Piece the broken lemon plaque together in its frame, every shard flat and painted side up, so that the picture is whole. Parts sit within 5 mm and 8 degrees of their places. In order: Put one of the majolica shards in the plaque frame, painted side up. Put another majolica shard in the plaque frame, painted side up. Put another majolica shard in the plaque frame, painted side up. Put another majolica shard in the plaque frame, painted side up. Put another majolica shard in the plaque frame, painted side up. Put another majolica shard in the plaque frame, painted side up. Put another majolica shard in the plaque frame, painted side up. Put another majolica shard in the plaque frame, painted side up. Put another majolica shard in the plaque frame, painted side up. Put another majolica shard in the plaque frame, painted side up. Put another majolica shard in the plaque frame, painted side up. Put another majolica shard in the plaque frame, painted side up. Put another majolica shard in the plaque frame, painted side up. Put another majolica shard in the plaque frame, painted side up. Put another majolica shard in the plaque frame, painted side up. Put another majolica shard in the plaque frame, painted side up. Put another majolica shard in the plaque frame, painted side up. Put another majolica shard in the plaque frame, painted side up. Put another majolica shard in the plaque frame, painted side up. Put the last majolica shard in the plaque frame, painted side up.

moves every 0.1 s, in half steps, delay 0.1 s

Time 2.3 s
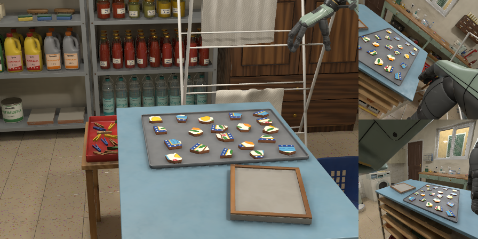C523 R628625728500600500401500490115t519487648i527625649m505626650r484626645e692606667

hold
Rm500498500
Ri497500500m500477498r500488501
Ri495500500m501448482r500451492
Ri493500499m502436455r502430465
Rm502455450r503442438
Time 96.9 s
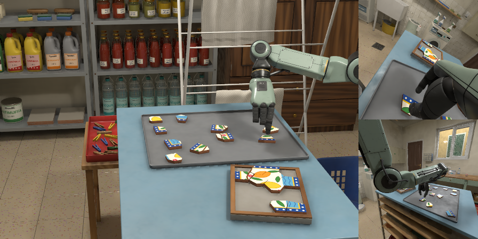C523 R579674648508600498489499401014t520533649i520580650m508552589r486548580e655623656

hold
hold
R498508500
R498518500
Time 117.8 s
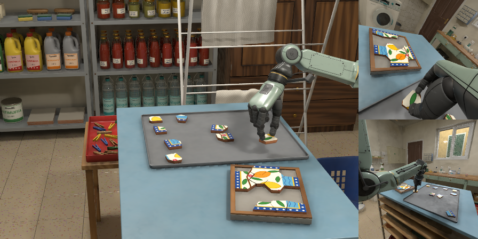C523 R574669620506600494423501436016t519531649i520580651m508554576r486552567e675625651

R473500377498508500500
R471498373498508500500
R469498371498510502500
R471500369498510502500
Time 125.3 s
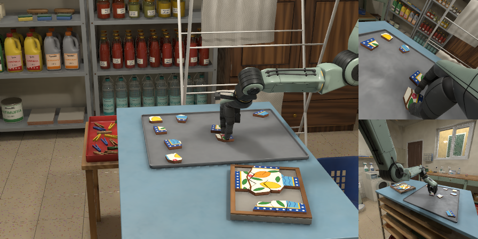C523 R543680651491600500484499599013t519533649i522578651m508552584r487549574e641619642

R500464490500492500500
R503464478500480498500m500500496r500501497
R505466456500464500500
R502468436500448500500m500501497r500501497
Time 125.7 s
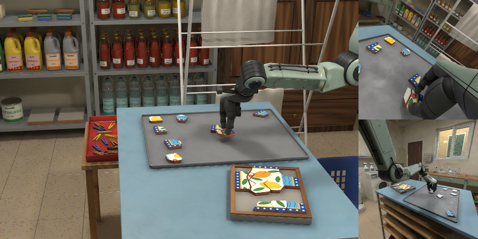C523 R544674648492600499476499597013t519533649i522577651m508553580r487550571e643619642

R504478416500432500500
R506490402500420500500
R505498396498414500500m500501499r500501499
R505498396498414500500
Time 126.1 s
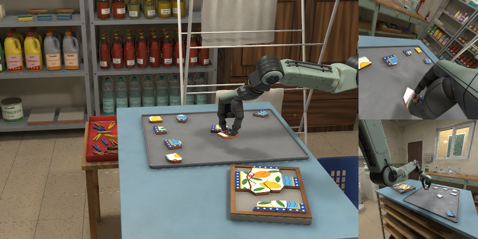C523 R545669630493600496433499574014t519533649i522577651m508553577r486551568e652622643

R505500398498416500500
R503500400496418500500
R504500404496422500500
R504500406498424500500
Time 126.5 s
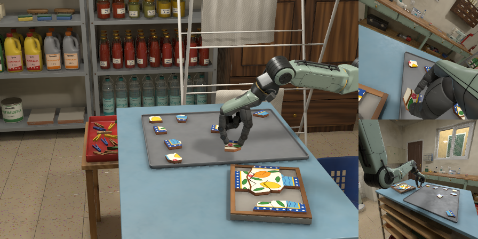C523 R546669608498600493402500520014t519533649i522577651m508554576r486551567e657623643

R504500408498424500500
R502500408496426500500
R504500408496426500500
R504498404496424498500
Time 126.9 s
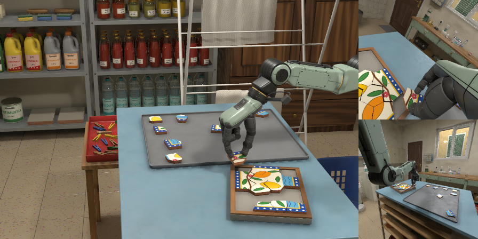C523 R548669587502600493407500463014t519533649i522577651m508554576r486551567e651621641

R504498404498422498500
R502500406498424498500
R502500406498426498500
R504500416496432498500
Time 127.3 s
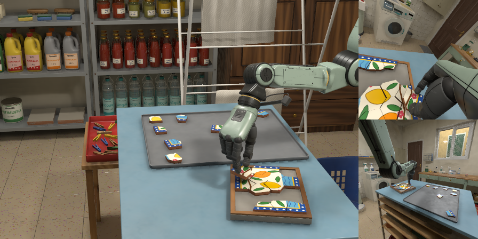C523 R549669566506600496443501418014t519533649i522577651m508554576r486551567e636616633

R504504428496442498500
R503510444498456500500
R501512462498470500500
R502510482498484498500
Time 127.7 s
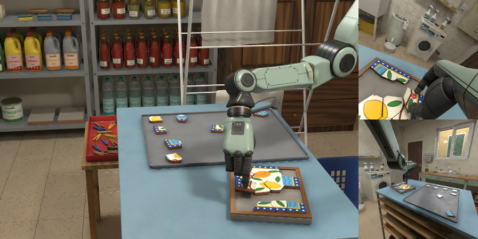C523 R550670550508600499484500401014t519533649i522577651m508554576r486551567e621605622

hold
R500500500
hold
hold
